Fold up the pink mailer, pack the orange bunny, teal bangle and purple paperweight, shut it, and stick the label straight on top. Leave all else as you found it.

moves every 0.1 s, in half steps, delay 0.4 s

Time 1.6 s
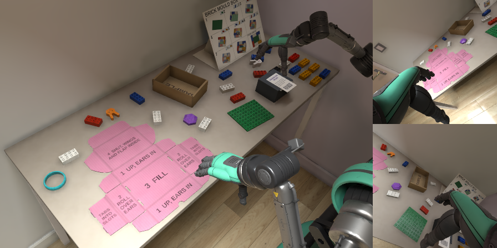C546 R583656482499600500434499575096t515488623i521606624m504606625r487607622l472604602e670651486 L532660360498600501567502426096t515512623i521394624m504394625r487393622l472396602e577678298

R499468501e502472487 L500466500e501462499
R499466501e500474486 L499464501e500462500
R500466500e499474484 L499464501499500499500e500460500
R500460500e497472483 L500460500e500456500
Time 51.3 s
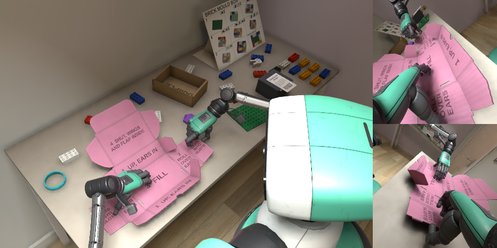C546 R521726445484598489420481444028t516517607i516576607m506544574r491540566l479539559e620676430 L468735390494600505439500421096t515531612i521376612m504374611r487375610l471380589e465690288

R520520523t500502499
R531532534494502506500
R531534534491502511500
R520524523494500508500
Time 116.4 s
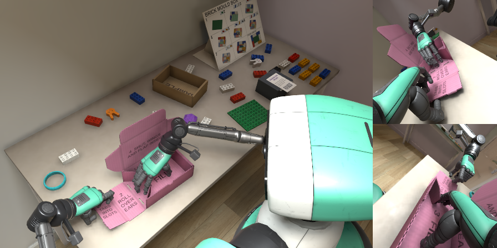C546 R486730403498600498425497434096t516489622i521595627m501610625r488606622l472606601e585691420 L446730374517597520438526426028t516483606i516424607m506456574r490460566l479461559e460682278

Ri498501499
Ri498502499
Ri498503499m500500501
Ri498502500
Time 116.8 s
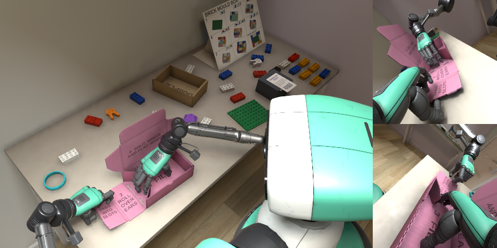C546 R486730403498600498425497434096t515489623i521595627m503607625r488606622l472606601e585691420 L446730374517597520438526426028t516483606i516424607m506456574r490460566l479461559e460682278

hold
Ri498503499
Ri499504498
Ri499505498
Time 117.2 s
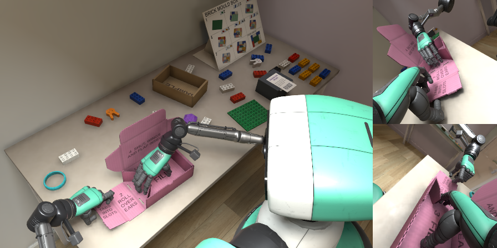C546 R486730403498600498425497433096t515489623i521596627m505606625r488606622l472606601e585691420 L446730374517597520438526426028t516483606i516424607m506456574r490460566l479461559e460682278

Rt498503500m499500501
Ri500500501
Ri500498501m498501502l498503498
Ri501498501
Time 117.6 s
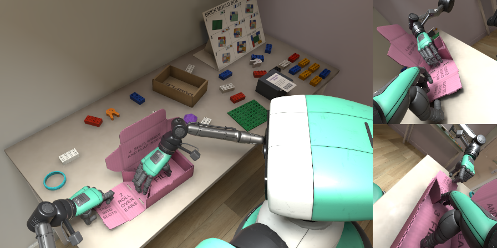C546 R486730403498600499425497434096t516489623i520598626m505606625r488606622l472606601e585691420 L446730374517597520438526426028t516483606i516424607m506456574r490460566l479461559e460682278

Ri501499500l498502498
Ri501500500m498501502
Rm497501502
Ri501500500l499502498
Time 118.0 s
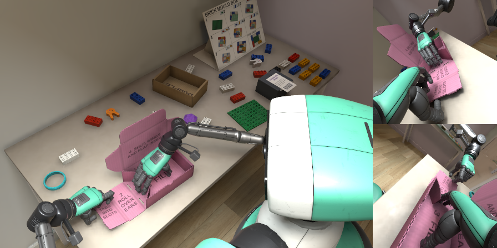C546 R486730403498600499425497434096t516489622i519600626m505606625r488606622l471607601e585691420 L446730374517597520438526426028t516483606i516424607m506456574r490460566l479461559e460682278

hold
Ri501500500
Ri501500500m497502502
Rm496502502l500502498
Rl500502498
Ri501499500l500503497
Rl499503497
Rt498504501l499503497
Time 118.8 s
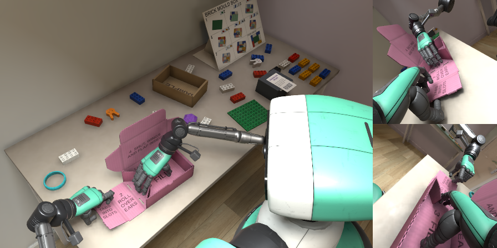C546 R486730403497600498425497434096t515489622i521600626m505606625r488606622l471606601e585691420 L446730374517597520438526426028t516483606i516424607m506456574r490460566l479461559e460682278

Ri500498501m496503501l499503497
Ri500497501
Ri499498501
Ri499499500 L496512504501500499500
Ri499500500l498503497 L496526504504500496500
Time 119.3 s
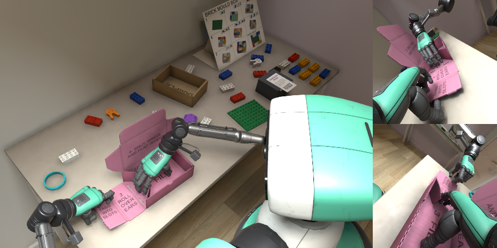C546 R486730403497600498425497433096t515489622i522599626m504606626r488606622l472606601e585691420 L446730374517597520438526426028t516483606i516424607m506456574r490460566l479461559e460682278

Rm496504501l498503497 L504532510506500494500
Ri500501500l498503497 L521520524e503508509
Ri500501499 L534490529503500497500
Ri500501499m496504500 L537454517506502494500
